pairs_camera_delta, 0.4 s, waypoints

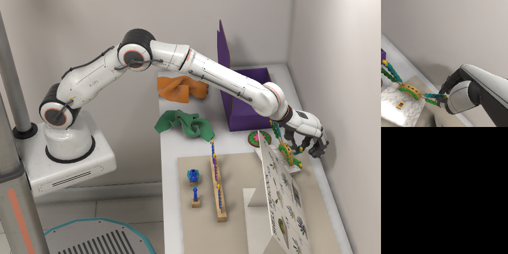R 366 74 1907, 5 77 63, 96 -21 18, 15, tips 30 55 177, 31 79 177, 6 102 178, -17 103 172, -39 106 155. Base. Camera 1440, -3 -77 -64

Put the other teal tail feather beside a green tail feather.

position x=-1 y=+1 z=+9 grip=-15 thumb thumb_x=+3 thumb_y=+23 thumb_z=-9 index index_x=-2 index_y=-17 index_z=-7 little little_x=+0 little_y=+0 little_z=+0 | base forward=+0 left=+0 turn_left=+0.0
